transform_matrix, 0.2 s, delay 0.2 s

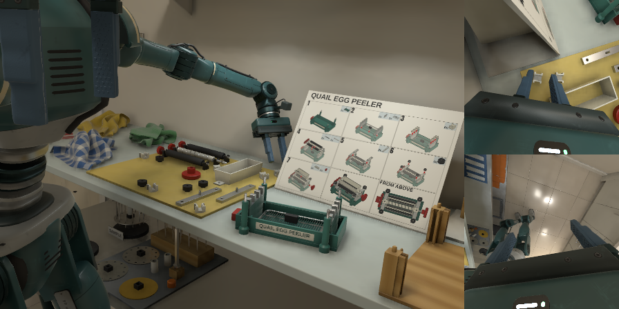R 304 -373 1243, 0 0 -100, 0 -100 0, 110. L 426 594 914, 28 -48 -83, -87 -50 0, 33. Base. Camera 481 -707 1304, -14 95 -28, 99 16 4
right matrix: 1.000 0.000 -0.001 0.304 0.000 -1.000 -0.002 -0.373 -0.001 0.002 -1.000 1.243; gripper: 0.110
left matrix: 0.416 -0.866 0.276 0.426 -0.721 -0.500 -0.481 0.594 0.555 0.001 -0.832 0.914; gripper: 0.033
base: 0.000 0.000 0.000

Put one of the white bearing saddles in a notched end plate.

right matrix: 1.000 0.000 -0.001 0.303 0.000 -1.000 -0.002 -0.373 -0.001 0.002 -1.000 1.243
left matrix: 0.416 -0.867 0.276 0.429 -0.725 -0.499 -0.475 0.594 0.549 -0.002 -0.836 0.911
